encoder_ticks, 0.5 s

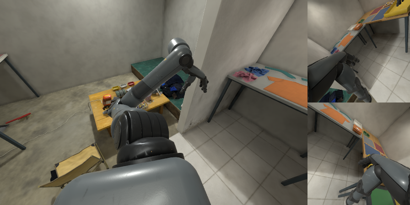R joints 86 42 -68 87 -120 78 -115, 607 20 180, 0 0 -100, 100 0 0, 96, tips 17 -13 122, 29 106 123, 6 107 125, -18 107 121. L joints -25 50 58 135 77 -96 5, 343 501 231, 0 0 -100, -100 0 0, 96, tips 17 13 122, 29 -106 123, 6 -107 125, -18 -107 121. Torso joints 616. Base. Head 80 42. Camera 66 83 562, 13 73 -67, 98 -17 0
3023,2525,1270,3043,682,2933,743,96,17,-13,122,29,106,123,6,107,125,-18,107,121,1762,2619,2712,3583,2921,955,2103,96,17,13,122,29,-106,123,6,-107,125,-18,-107,121,616,0,0,2048,2958,2525

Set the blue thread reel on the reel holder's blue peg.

3024,2527,1270,3050,682,2935,747,96,17,-13,122,29,106,124,6,107,125,-18,107,121,1760,2615,2717,3586,2924,953,2101,96,17,13,122,29,-106,123,6,-107,125,-18,-107,121,616,104,0,2048,2958,2525
